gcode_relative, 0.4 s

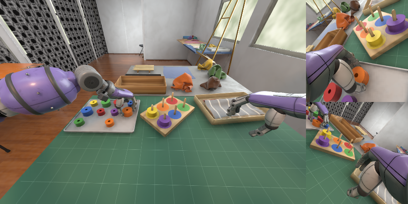R 433 -274 122, 16 7 -98, 92 36 18, 60, tips 15 9 125, 21 84 125, 4 84 125, -13 85 122. L 589 122 29, 0 0 -100, -70 72 0, 41, tips 15 -16 125, 24 -71 125, 7 -73 125, -10 -41 58. Base. Head 0 37. Camera 220 0 361, 80 0 -60, 0 -100 0

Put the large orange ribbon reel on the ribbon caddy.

T2 G91 G1 X0.9 Y-4.4 Z41.6 A0.0 B0.0 C-0.5 S25.7
T2 M100 (ring) 0.0 -0.8 -1.6
